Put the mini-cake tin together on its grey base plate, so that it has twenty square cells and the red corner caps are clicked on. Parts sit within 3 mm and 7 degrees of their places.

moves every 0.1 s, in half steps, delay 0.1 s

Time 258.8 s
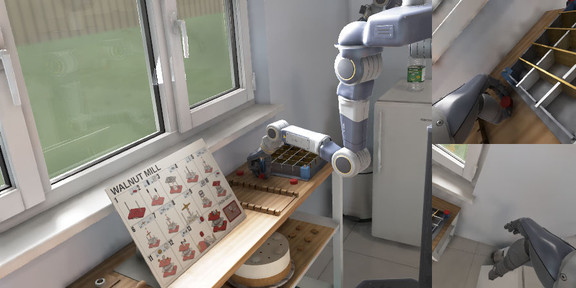C520 R646578716500600500435500576096t515488623i521606624m504606625r487607622l472604602e721575677 L529680636500600499564500423023t515473624i524435625m506435625r490460564l479461558e593640555

Lt501488497r500500497
Lr500500497l500500498
L499498497r500500497l500500498
L499490497
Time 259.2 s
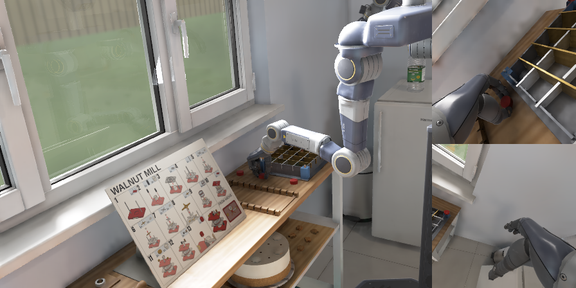C520 R646578716500600500435500576096t515488623i521606624m504606625r487607622l472604602e721575677 L529680636500600499564500423022t515473624i524435625m507435625r490460560l479461555e593640555

L499476497r500499497l500499498
L501460498
L500446500
L500438506503498499500t502488497r499499499l500499499
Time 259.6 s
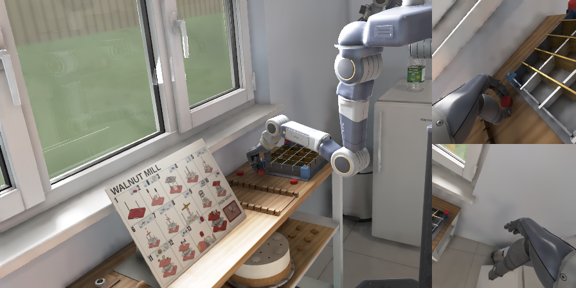C520 R646578716500600500435500576096t515488623i521606624m504606625r487607622l472604602e721575677 L529674636500600499564500424022t515473624i524435625m507435625r491459558l479460553e593640556

L502442518
L506462545500494500500
L506482567498488499500m499506498r500499499l500499499
L506494562500490500500
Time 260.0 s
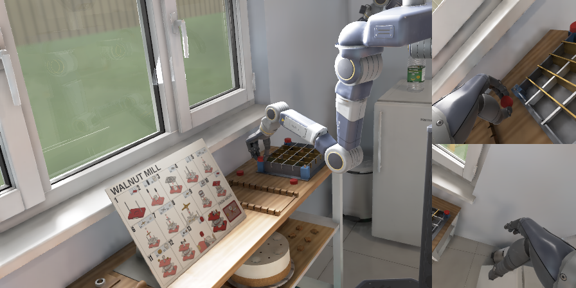C520 R646578716500600500435500576096t515488623i521606624m504606625r487607622l472604602e721575677 L530663643500600500567500426022t515473624i524435625m507436625r490459557l478459552e589639562

L504498545500494500500
L503500520500496500500
hold
L501498498502500501500
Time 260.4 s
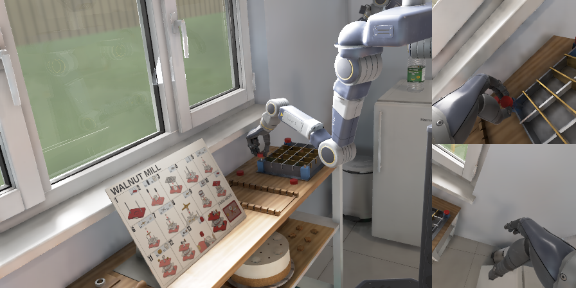C520 R646578716500600500435500576096t515488623i521606624m504606625r487607622l472604602e721575677 L530663652500600499571499429022t515473624i524435625m506436625r490458556l478458551e586637569

hold
hold
L499504497
L500510496
L500512496
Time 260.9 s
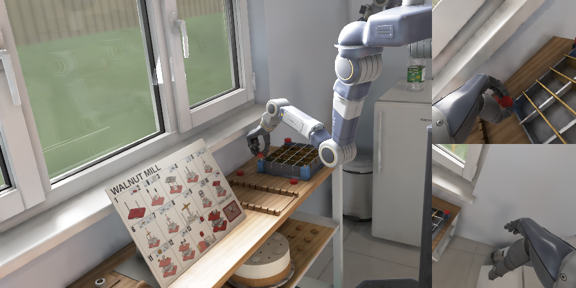C520 R646578716500600500435500576096t515488623i521606624m504606625r487607622l472604602e721575677 L530664652500600500571500429022t515473624i524435625m506436625r490458556l478458551e586637569

L499510497
L499512497502500501500
L501514498
L501510498
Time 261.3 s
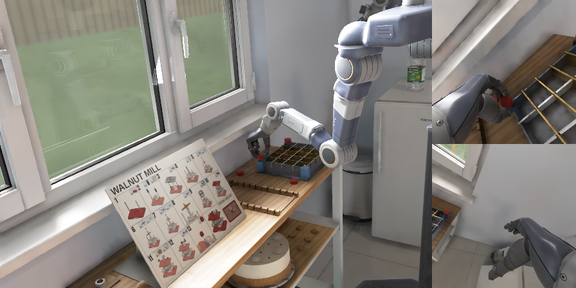C520 R646578716500600500435500576096t515488623i521606624m504606625r487607622l472604602e721575677 L530666652500600500571500429022t515473624i524435625m506436625r490458556l478458551e587637568

L501506498
hold
hold
L500508496t501486496i499508498m500506498r500499500
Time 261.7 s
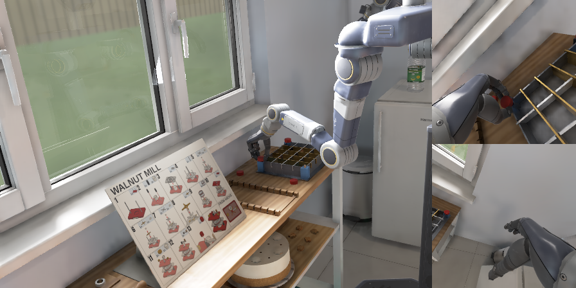C520 R646578716500600500435500576096t515488623i521606624m504606625r487607622l472604602e721575677 L530668652500600501571501429022t515473624i524435625m506436625r490458556l478458551e587637568

L500514496t501484496i499509498m500507498
L501520496
L500526496
L500528496m500508497
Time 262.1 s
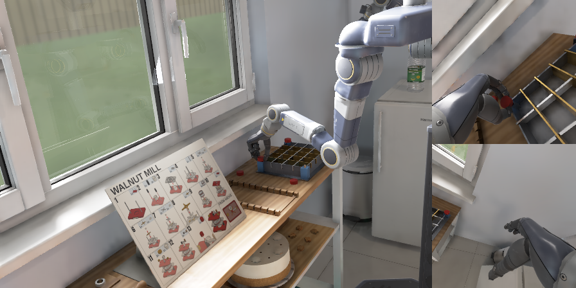C520 R646578716500600500435500576096t515488623i521606624m504606625r487607622l472604602e721575677 L530668652499600502571502429022t515473624i524436625m506436625r490457556l478458551e587637567

L500526496
L500514496
L500502496
L501494496
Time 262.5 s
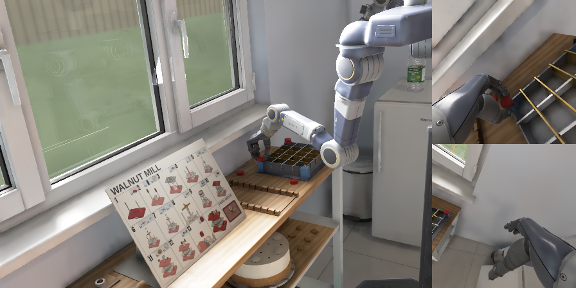C520 R646578716500600500435500576096t515488623i521606624m504606625r487607622l472604602e721575677 L530668652500600501571501429022t515473624i524436625m506437625r490457556l478458551e587637568

L501490496
hold
L501494496
hold
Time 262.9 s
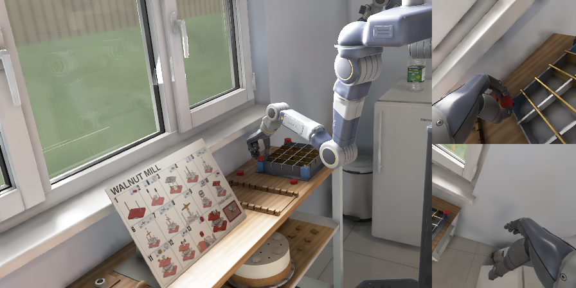C520 R646578716500600500435500576096t515488623i521606624m504606625r487607622l472604602e721575677 L530667652500600500571500429022t515473624i524436626m506437625r490457556l478458551e587637568

hold
L499494497
L499488497
L499484497
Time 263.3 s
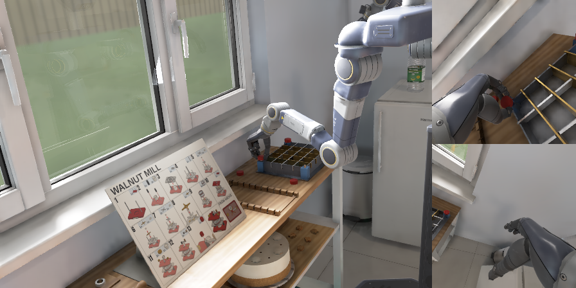C520 R646578716500600500435500576096t515488623i521606624m504606625r487607622l472604602e721575677 L530666652500600501571500429022t515473624i524436626m506437625r490457556l478458551e587637568

L501486498
L501492498
hold
hold
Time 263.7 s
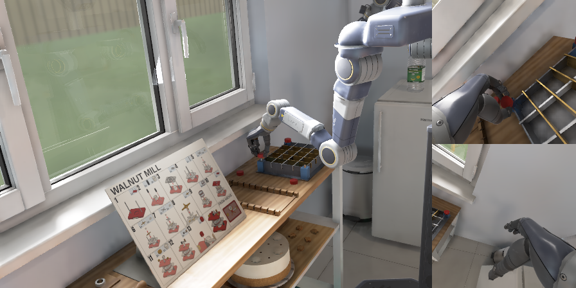C520 R646578716500600500435500576096t515488623i521606624m504606625r487607622l472604602e721575677 L530664652500600501571501429022t515473624i524436626m506437625r490457556l478458551e586637569

L499504497
L499510497499500497500
L499516497
L499516497
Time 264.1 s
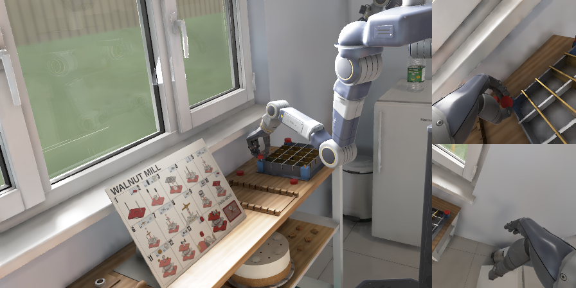C520 R646578716500600500435500576096t515488623i521606624m504606625r487607622l472604602e721575677 L530665652501600500571499429022t515473624i524436626m506437625r490457556l478458551e586637569

L499512497
L501508498
hold
L501502496
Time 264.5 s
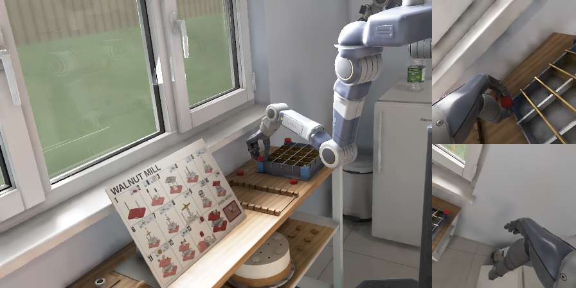C520 R646578716500600500435500576096t515488623i521606624m504606625r487607622l472604602e721575677 L530668652501600500571499429022t515473624i524436626m506437625r490457556l478458551e586637568

Lt502486497i499507498m500506498
Lt502488497i499506498m500505498
Lt502484495i499508497m500507497
L501508498t502479494i498510497m499509496
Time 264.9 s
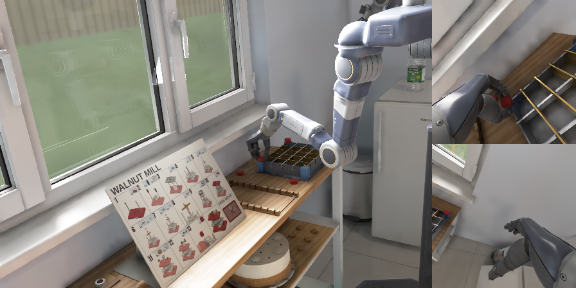C520 R646578716500600500435500576096t515488623i521606624m504606625r487607622l472604602e721575677 L530668652501600500571500429022t515473624i524436625m506436625r490457556l478458551e587637568

L501514498
L501522496
L500530496t503479494
L500532496
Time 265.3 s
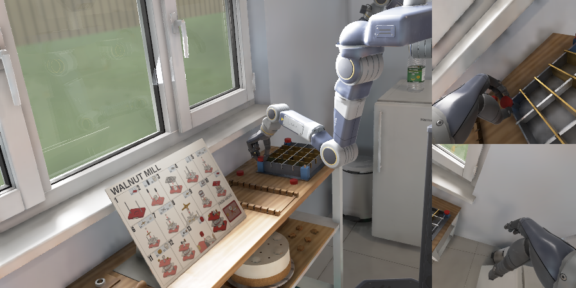C520 R647578716500600500435500576096t515488623i521606624m504606625r487607622l472604602e721575677 L530668652500600501571500429021t514473624i523436625m505437625r490457556l478458551e587637568

L500530496
L500516496
L500502496
L500494496
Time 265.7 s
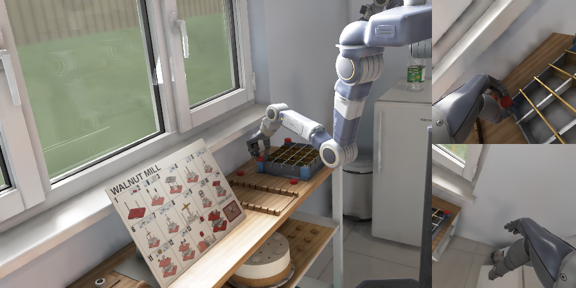C520 R646578716500600500435500576096t515488623i521606624m504606625r487607622l472604602e721575677 L530668652501600500571499429021t515473624i523436625m505437624r490457556l478458551e586637569

L500490496
L501490496
hold
hold
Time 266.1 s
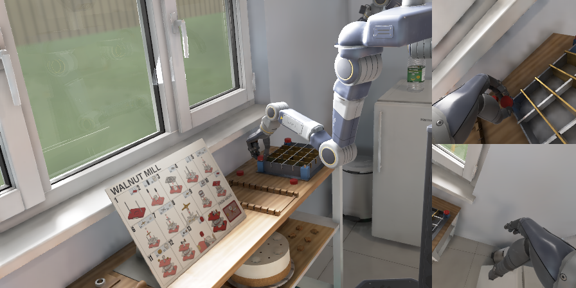C520 R646578716500600500435500576096t515488623i521606624m504606625r487607622l472604602e721575677 L530667652501600500571499429021t515472624i523436626m505437625r490457556l478458551e586637568

Lt501480494
L499498497
L499492497
L499488497
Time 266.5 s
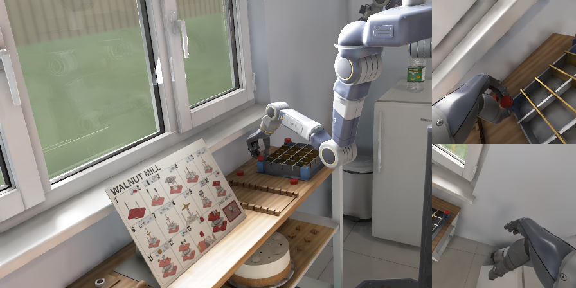C520 R646578716500600500435500576096t515488623i521606624m504606625r487607622l472604602e721575677 L530666652501600500571499429021t515472624i523436626m505437625r490457556l478458551e586637568

L501486498
L501486498t501487497i499508498m500506498
hold
hold
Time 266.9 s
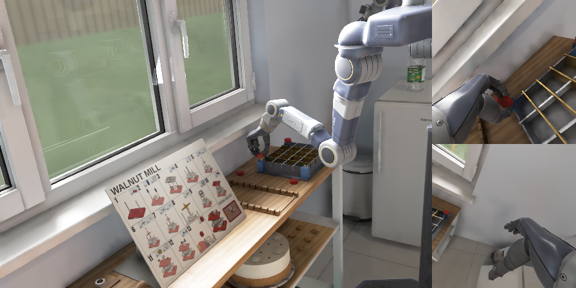C520 R646578716500600500435500576096t515488623i521606624m504606625r487607622l472604602e721575677 L530664652501600500571499429022t515473624i523436626m505437625r490457556l478458551e586637569

Lt501486496
hold
hold
L499504497503500499500
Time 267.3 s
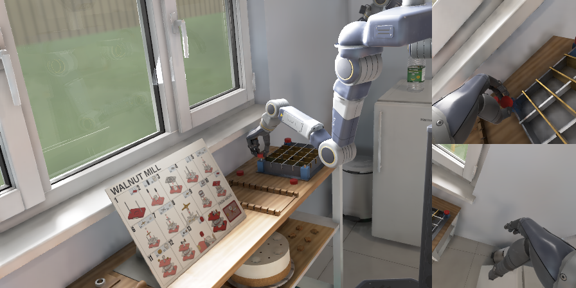C520 R646578716500600500435500576096t515488623i521606624m504606625r487607622l472604602e721575677 L530664652501600500571499429022t515473624i523436626m506436625r490457556l478458551e586637569

L499508497505500498500
L500510496
L499512497
L499512497
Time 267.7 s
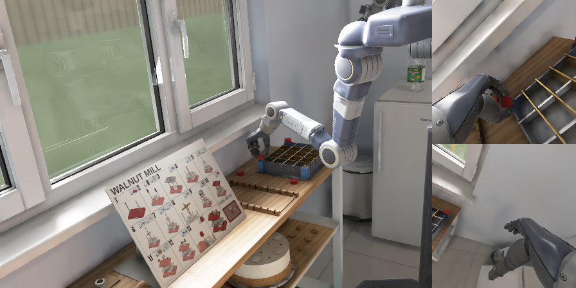C520 R646578716500600500435500576096t515488623i521606624m504606625r487607622l472604602e721575677 L530666652502600502571500429022t515473624i523436626m506436625r490457556l478458551e586637568

L499510497
L501508498
L501506496
hold
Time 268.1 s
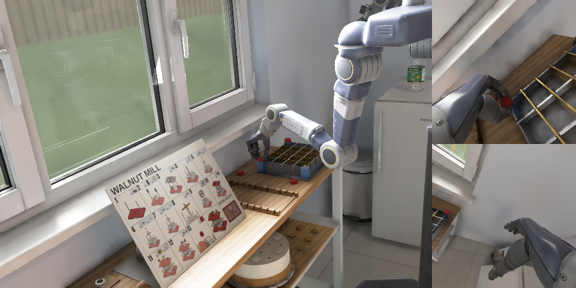C520 R646578716500600500435500576096t515488623i521606624m504606625r487607622l472604602e721575677 L530668652502600502571500429022t514473624i523436626m506436625r490457556l478458551e587637568

Lt502484496i499509497m500508497
Lt503482495i499510497m500509497
Lt503480494i499511496m500510496
Lt503477493i498511496m500510496
L501508498t503476492i498512496m500511495
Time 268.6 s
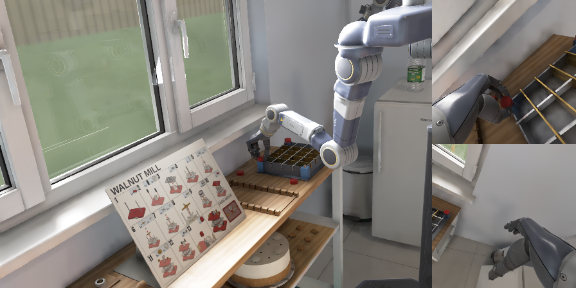C520 R646578716500600500435500576096t515488623i521606624m504606625r487607622l472604602e721575677 L530668652502600502571500429021t515473624i524436625m506437625r490457556l478458551e587637567

L501516498
L500526496
L500536496
L500540496
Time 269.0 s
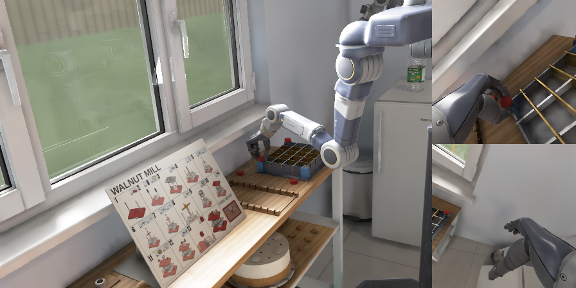C520 R647578716500600500435500576096t515488623i521606624m504606625r487607622l472604602e721575677 L530668652501600503571501429021t515473624i524437625m506437624r490457556l478458551e587637567

L500536496
L500520496
L500502496
L501494496
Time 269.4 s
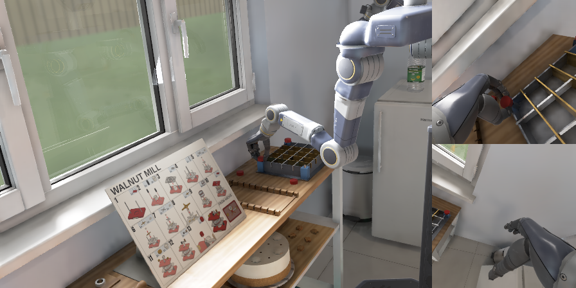C520 R646578716500600500435500576096t515488623i521606624m504606625r487607622l472604602e721575677 L530668652502600502571500429021t515473623i524437625m506438624r490457556l478458551e586637568

L501490496
L501490496
Lt502483495i499508497m500507497r500499499
hold
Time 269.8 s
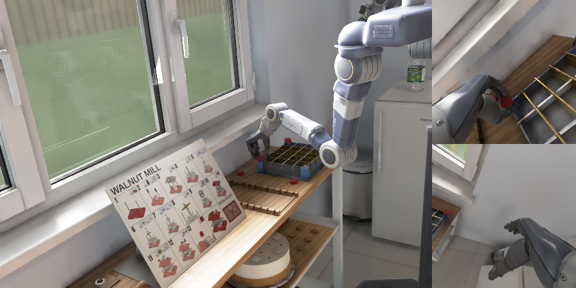C520 R646578716500600500435500576096t515488623i521606624m504606625r487607622l472604602e721575677 L530667652502600502571500429021t515473624i524436625m506437624r490457556l478458551e586637568

hold
L501492498i498509498
L501486498
L499486497
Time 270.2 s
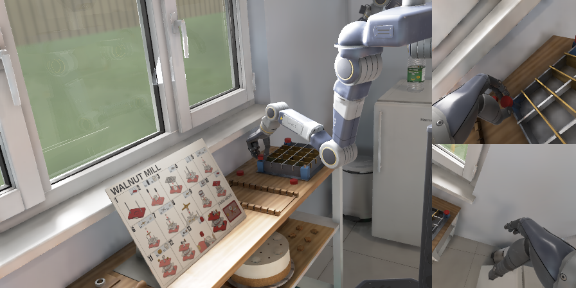C520 R646578716500600500435500576096t515488623i521606624m504606625r487607622l472604602e721575677 L530666652502600502571500429021t515472623i524436625m506437625r490456556l478458551e587637568

L499488497
L499492497
hold
hold
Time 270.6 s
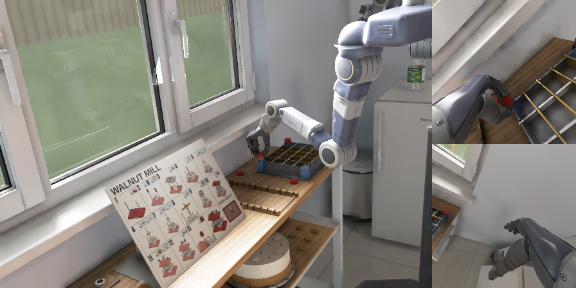C520 R646578716500600500435500576096t515488623i521606624m504606625r487607622l472604602e721575677 L530664652502600502571500429021t515472623i524436626m506437625r490456556l478458551e586637568

L500504496507500498500
L500508494512500498500
L500510494
L499510497503500499500
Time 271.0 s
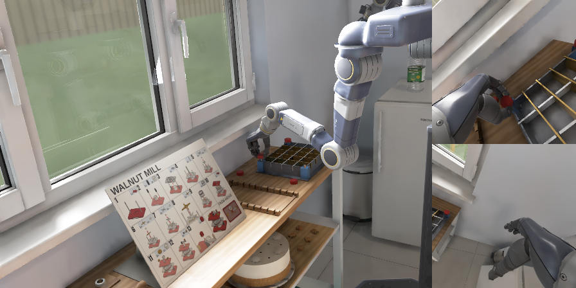C520 R646578716500600500435500576096t515488623i521606624m504606625r487607622l472604602e721575677 L530665652503600507571503429021t515472623i524436626m506437625r490456556l478458551e587637566

L501512498
L501512498
L501510498
hold
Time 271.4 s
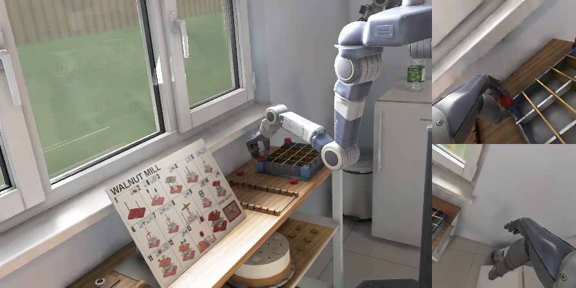C520 R646578716500600500435500576096t515488623i521606624m504606625r487607622l472604602e721575677 L530668652503600507571503429021t515472623i524436626m506437625r490456556l478458551e588638566

hold
L499502497
hold
L499504497t501482496i499510497m500508497
L499510497t502480494i499511496m500510496
L501520496t502477493i498512496m499511496
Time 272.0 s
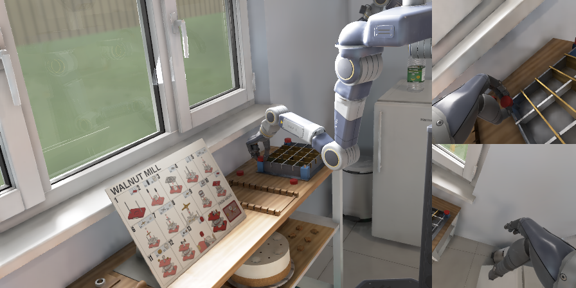C520 R646578716500600500435500576096t515488623i521606624m504606625r487607622l472604602e721575677 L530668652503600508571503429021t515473624i524436625m506437625r490456556l478458551e588638566

L501534496t502475492i498512496
L501540496
L500540496
L500530496
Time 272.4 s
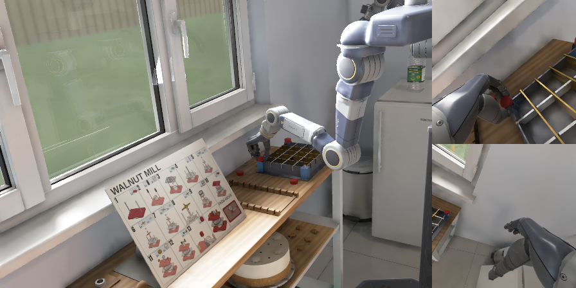C520 R647578715500600500435500576096t515488623i521606624m504606625r487607622l472604602e721575677 L530668652503600509571504429020t515472623i524436625m505437625r490456556l478458551e587637566

L500510496
L500498496
L500492496
L501490496
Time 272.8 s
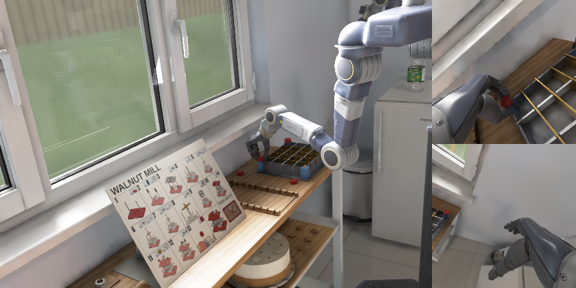C520 R646579717500600499435500576096t515488623i521606624m504606625r487607622l472604602e721575677 L530668652504600507571502429021t515472624i524436625m505437625r490456556l478458551e587638566

hold
hold
hold
hold
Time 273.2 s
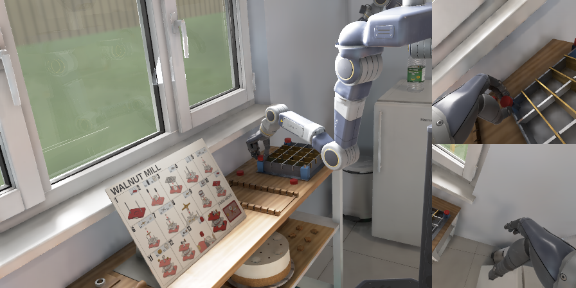C520 R646578716500600500435500576096t515488623i521606624m504606625r487607622l472604602e721575677 L530667652503600507571503429021t515472624i524436625m505437625r490456556l478458551e587638566

L499494497
L499488497
L501484498
L501486498
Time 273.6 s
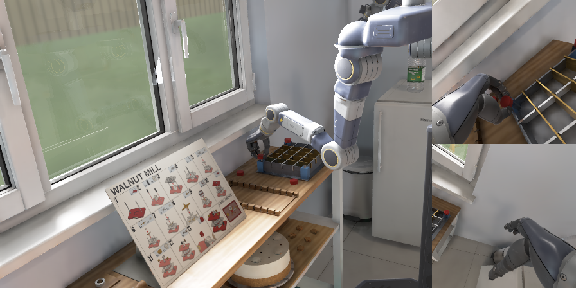C520 R646578716500600500435500576096t515488623i521606624m504606625r487607622l472604602e721575677 L530665652503600507571503429021t515472624i524436625m505437625r490456556l478458551e587638566

L501492498
hold
L499498497
hold
L499500497
L499506497
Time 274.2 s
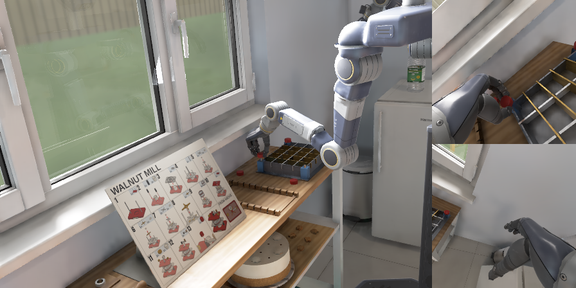C520 R646578716500600500435500576096t515488623i521606624m504606625r487607622l472604602e721575677 L530664652503600507571503429021t515472624i524436625m505437625r490456556l478458551e587637566

L499512497
L501516496
L501516498
L501512498
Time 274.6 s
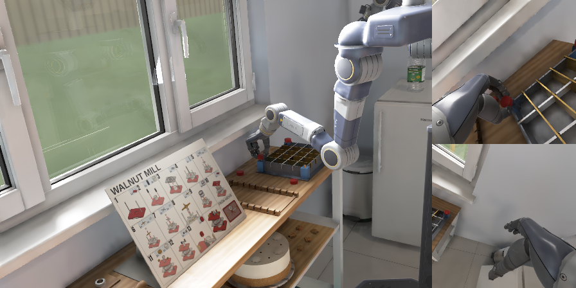C520 R646578716500600500435500576096t515488623i521606624m504606625r487607622l472604602e721575677 L530666652503600507571503429021t515472624i524436625m505437625r490456556l478458551e587638566

L499508497
hold
hold
hold
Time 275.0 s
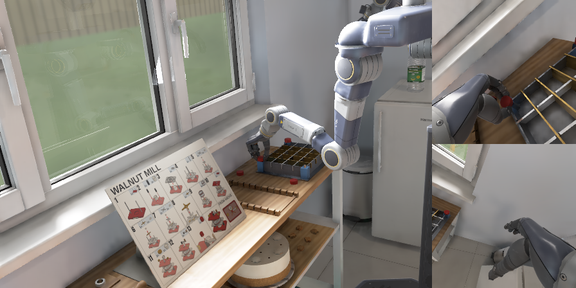C520 R646578716500600500435500576096t515488623i521606624m504606625r487607622l472604602e721575677 L530668652503600507571503429020t515472624i524436625m505437625r490456556l478458551e587638566

L499508497
L500516496
L500528496
L500538496
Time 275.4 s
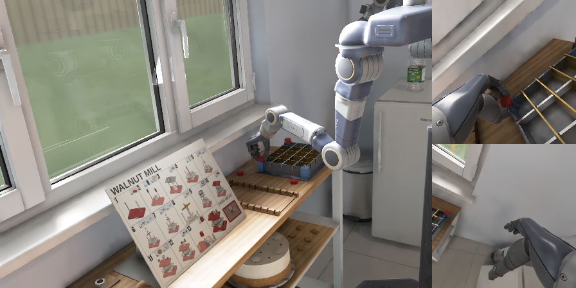C520 R646578716500600500435500576096t515488623i521606624m504606625r487607622l472604602e721575677 L530668652503600508571504429021t515472624i524436625m505437625r490456556l478458551e588638565

L500540496
L500538496
L500522496
L500504496
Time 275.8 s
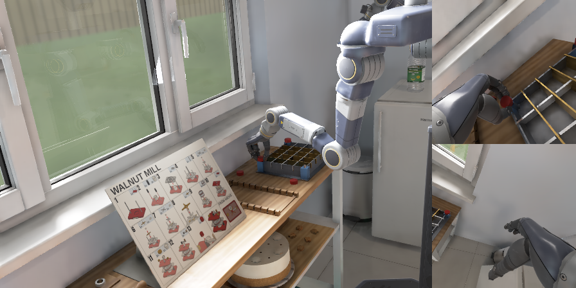C520 R647578716500600500435500576096t515488623i521606624m504606625r487607622l472604602e721575677 L530668652503600508571503429020t515472623i524436625m505437625r490456556l478458551e587637566

L500496496
L501490496
L501490496
hold
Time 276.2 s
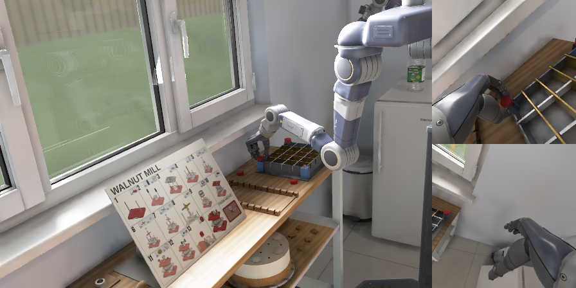C520 R646578716500600500435500576096t515488623i521606624m504606625r487607622l472604602e721575677 L530667652503600507571503429020t515472624i524436625m505437625r490456556l478458551e587638566

hold
hold
L499494497
L499488497
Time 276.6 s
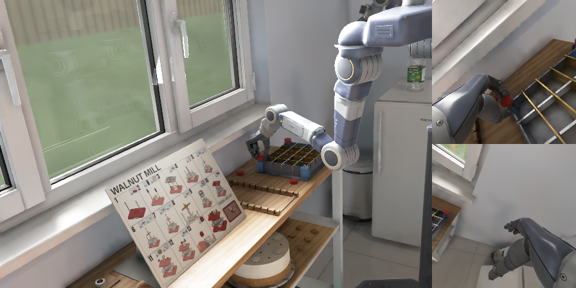C520 R646578716500600500435500576096t515488623i521606624m504606625r487607622l472604602e721575677 L530667652503600507571503429020t515472624i524436625m505437625r490456556l478458551e587638566

L501486498
L501486498
hold
hold
